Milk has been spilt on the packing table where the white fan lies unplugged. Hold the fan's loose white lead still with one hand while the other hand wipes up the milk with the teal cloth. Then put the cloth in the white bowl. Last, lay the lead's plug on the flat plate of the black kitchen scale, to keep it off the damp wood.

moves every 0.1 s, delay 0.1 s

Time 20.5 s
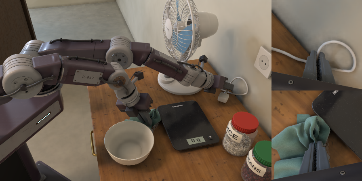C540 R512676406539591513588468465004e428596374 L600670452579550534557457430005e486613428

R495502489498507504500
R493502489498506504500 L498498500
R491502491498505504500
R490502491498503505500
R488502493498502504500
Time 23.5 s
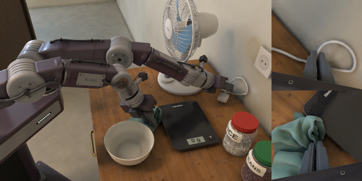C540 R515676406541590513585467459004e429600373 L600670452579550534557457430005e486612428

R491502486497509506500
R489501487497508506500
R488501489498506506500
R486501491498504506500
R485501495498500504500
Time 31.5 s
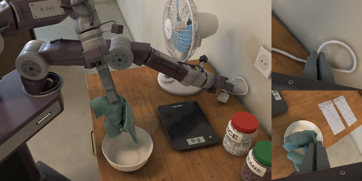C540 R485622379532581451493451413004e410571377 L600670452579550534557457430005e486612428

hold
hold
hold
hold
hold
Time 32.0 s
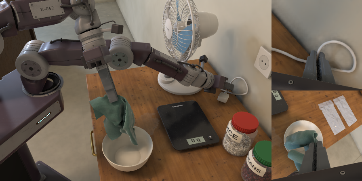C540 R485622379532581451493451413004e410571377 L600670452579550534557457430005e486612428

hold
hold
hold
hold
hold
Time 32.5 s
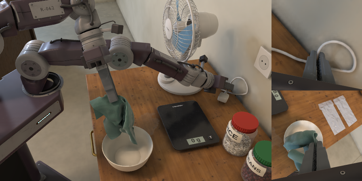C540 R485622379532581451493451413004e410571377 L600670452579550534557457430005e486612428

hold
hold
hold
hold
hold
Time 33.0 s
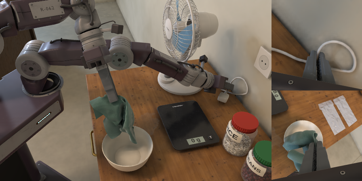C540 R485622379532581451493451413004e410571377 L600670452579550534557457430005e486612428

hold
hold
hold
hold
hold
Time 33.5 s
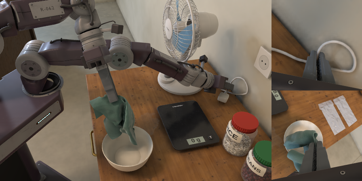C540 R485622379532581451493451413004e410571377 L600670452579550534557457430005e486612428

hold
hold
hold
hold
hold
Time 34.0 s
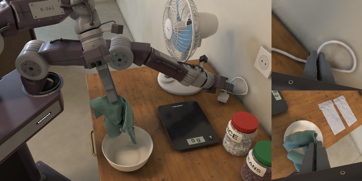C540 R485622379532581451493451413004e410571377 L600670452579550534557457430005e486612428

hold
hold
hold
hold
hold
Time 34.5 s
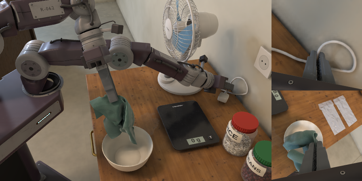C540 R485622379532581451493451413004e410571377 L600670452579550534557457430005e486612428

hold
R503501495505500500500 L497498499500500500517
R508503491509499500500 L496497499500500500523
R512505487514498500500 L491493496
R514507486517497500500 L485489493500500500504
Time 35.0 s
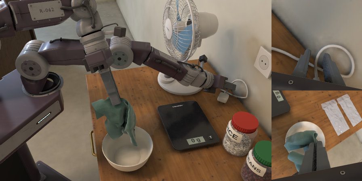C540 R487623377532585459494458409004e410569374 L599670452579550534557457430028e486611428

R514509487518497500500 L478485489501501501500
R512512489517498500500 L475484487502502502500
R508519492513499501500 L479486486505504505500
R505528494508499503500 L486489485509506509515
R502534496505499504500 L490494484511508511500
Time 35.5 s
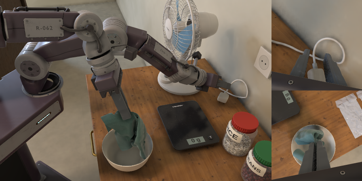C540 R494631371531594485497485401004e411566362 L590663446579552534556464425046e482595425

R500535498504500504500 L491497484510509511518
R498535500504500504500 L491500484510510511500
R498535500504500504500 L491501485510510511504
R498534500504499504500 L492502486508509510500
R498534499504499504500 L493502488507507508500
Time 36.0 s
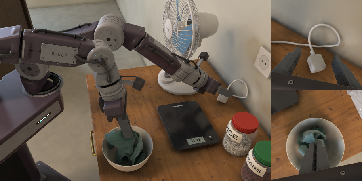C540 R495649370525597491499491400004e417571361 L586662439574560532548487413069e480590421

R499531499504500504500 L494501491506506506500
R499527500503500503500 L494501493504505505500
R499520500502500502500
R498515500502500502500
hold
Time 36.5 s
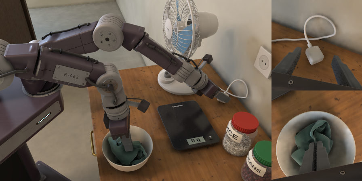C540 R494665370517598497500497400004e423577360 L584664434570564530539500408069e480590420

R499502499
hold
R498499500 L498498499501500500500
hold
hold
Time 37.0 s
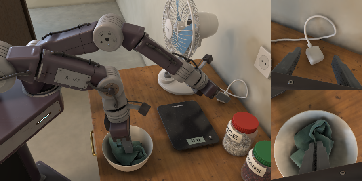C540 R494666370517599498500498400004e424579359 L584664434570564530539500408069e480590420

L499499500
hold
hold
R499499501
hold
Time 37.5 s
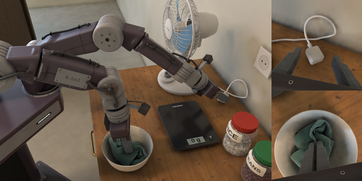C540 R494666370517599498500498400004e423578359 L584664434570564530539501408069e480590420

hold
hold
R498499499500500500520 L501504503499503500503
R498498499500500500532 L504510506499507501506
R499497500 L508515508499509502500
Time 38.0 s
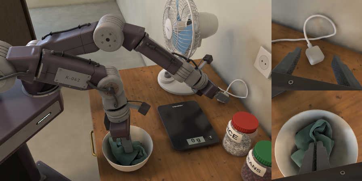C540 R494666370517599498500498400004e424579359 L585665435571565528537500407070e480590420

R499495500500500499531 L510517508499508502500
R498489500 L511514506
R497481499 L510509503500502500500
R497471499 L507506502
R496465500500500501503 L505504502500500500480
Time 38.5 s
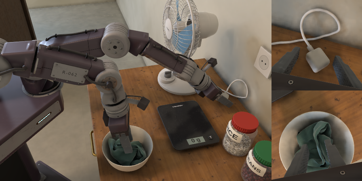C540 R494660370518598498500498400037e422576359 L591673438571567521528500404075e484599425

R495462500
R493462498500500500505 L500500500500500500460
R485465491500501500500
R475469484501503501506 L498498500500500499490
R466477477501505501500 L498498500500500499490
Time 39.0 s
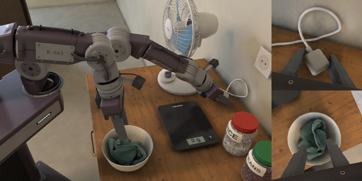C540 R490642368517598498499498400051e416569358 L592674439571567521528500404052e485603425

R460484473500506501506 L498498499500500500490
R457487471500506502500
R456488471500506502506
R456488471500506502500
R457488471500506502505
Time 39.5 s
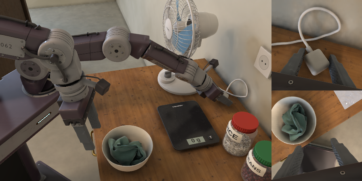C540 R469633354516599498488499401063e398555351 L592674438571567521528500404052e485603425

R461489473500505502500
R466491477500505502500
R473493482500504501500 L499499500
R479495487500503501500
R488497493
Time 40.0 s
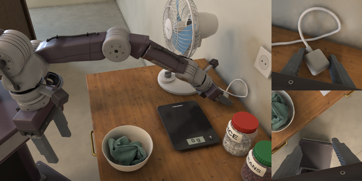C540 R452629343515599497480500402068e380549347 L592674438571567521528500404052e485603425

R495499497500500501503
hold
hold
hold
hold
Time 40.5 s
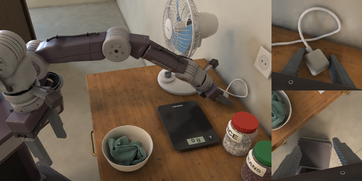C540 R450628342514599498480500402071e378548347 L592674438571567521528500404052e485603425

hold
L497492499
L495485499
L492478497
L488475494
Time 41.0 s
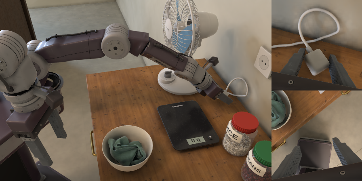C540 R450628342514599497480500402071e378548347 L591671438571567521528500404052e484600425

L478479489500498500500
L468486485500495500500
L463492482500495500500
L461497482500495500500
L460499482500495501500
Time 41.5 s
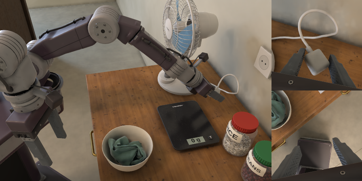C540 R450628342514599497480500402071e378548347 L580663432571567524532500405052e477584421

L459500482500495501500
L459500481500495501500
L461502482500495500500
L469507486
L478512490
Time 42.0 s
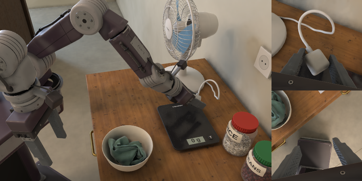C540 R450628342514599497480500402071e378548347 L558663422568567530540500408052e468573414

L488513494
L494510497
L497506499
L498503500
L499501500
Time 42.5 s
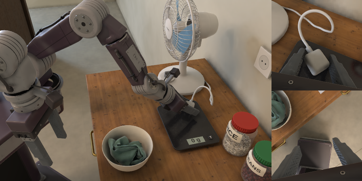C540 R450628342514599497480500402071e378548347 L554669420568567530541500409052e468574411

hold
hold
hold
L498499500500500500510
L498499501500500500508
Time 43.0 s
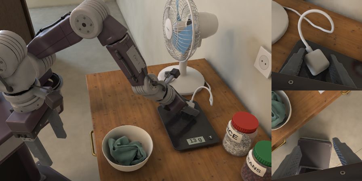C540 R450628342514599497480500402071e378548347 L554670420568567530541500409052e469574411

hold
L498498501500500500503
L498498501
L498499502500500500509
hold
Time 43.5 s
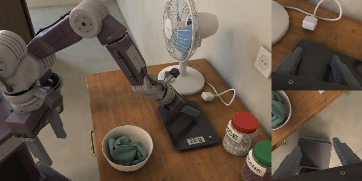C540 R450628342514599498480500402071e378548347 L553669421568567530541500409069e469574411

L499499501500500500505
L499498501
L498498501
L498499501
hold
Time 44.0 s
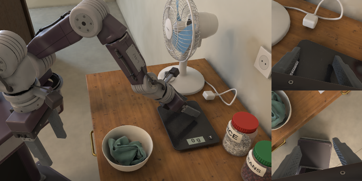C540 R450628342514599498480500402071e378548347 L553669421568567530541500409074e468574412

hold
hold
hold
L492497492499501503500
L484496484498502507500
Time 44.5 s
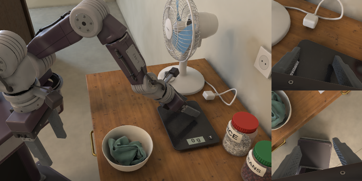C540 R450628342514599497480500402071e378548347 L553670421567568530541500409074e469574412

L476494476496503512500
L471493469495505515500
L470493466494506516500
L469495465494506517500
L467497464494506518500
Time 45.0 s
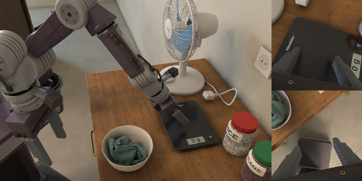C540 R450628342514599497480500402071e378548347 L540667407552583520533502406074e461567410

L465499463494506518500
L465503463494505518500
L467505466494505516500
L477511477495504511500
L489517490497502506500
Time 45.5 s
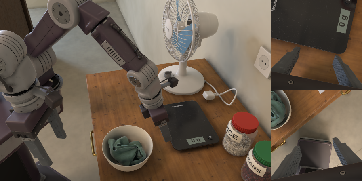C540 R450628342514599497480500402071e378548347 L523668389527596508524501403074e458565407

L498519498
L503516502
L504509505
L505502506
L505499505
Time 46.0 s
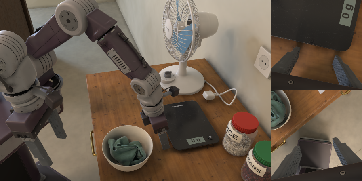C540 R450628342514599498480500402071e378548347 L523676389524597506523501403074e462569405

L504499504
L503499503
L502499502
L501499501500500500500
L501499501
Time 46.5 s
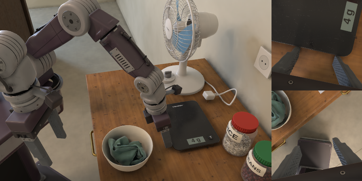C540 R450628342514599498480500402071e378548347 L525676391524597506523500403074e463570406

hold
hold
hold
L502499502
L504499503
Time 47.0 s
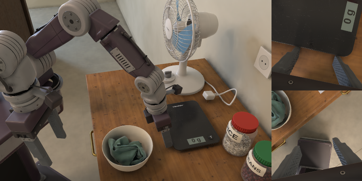C540 R450628342514599498480500402071e378548347 L526676391523597506523500403074e463570406

L506499505
L508499506
L509499507
L509499507
L508499507
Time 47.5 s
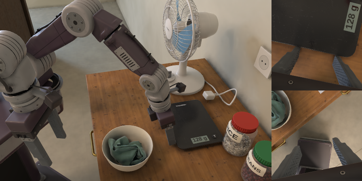C540 R450628342514599498480500402071e378548347 L529676394523597506523500403074e465571408

L509499506
L509499506
L508499506
L506499505
L504498503
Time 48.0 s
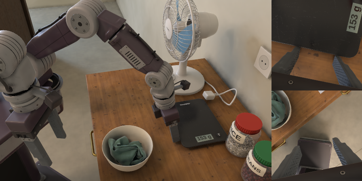C540 R450628342514599498480500402071e378548347 L533676397523597506523500403074e467573409

L501495500
L499491498
L499484501501500498500
L503478506502499495500
L511482517505498490500
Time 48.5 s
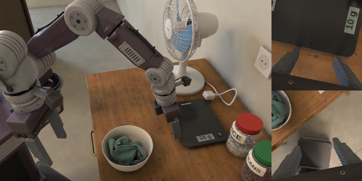C540 R450628342514599498480500402071e378548347 L534671398525597507523501403074e466571410

L520490528507497486500
L526495534508496484500
L528497537509496483495
L530497539508497482500
L533495541507498482491
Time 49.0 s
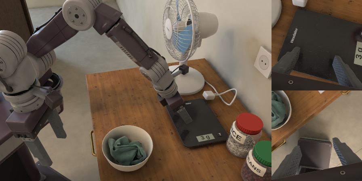C540 R450628342514599498480500402071e378548347 L546667414548585520530506405071e465569412

L534494543506498482500
L534495544506499482500
L532497538504501483500
L528499530501503485500
L522501520499504488500
